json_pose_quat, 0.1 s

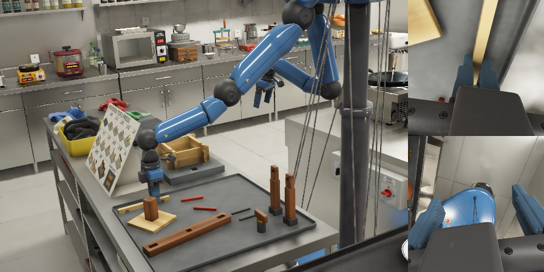R 325 -302 161, 24 -8 -97, -32 -95 0, 94. L 548 538 20, 0 0 -100, 71 -70 0, 11. Base. Camera -118 1855 719, 32 -90 -31, -95 -31 -7
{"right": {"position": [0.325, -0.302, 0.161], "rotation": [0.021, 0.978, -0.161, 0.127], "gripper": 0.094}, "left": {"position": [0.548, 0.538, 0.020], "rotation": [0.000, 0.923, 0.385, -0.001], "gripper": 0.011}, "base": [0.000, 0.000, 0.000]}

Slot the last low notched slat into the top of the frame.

{"left": {"position": [0.548, 0.537, 0.021], "gripper": 0.000}}
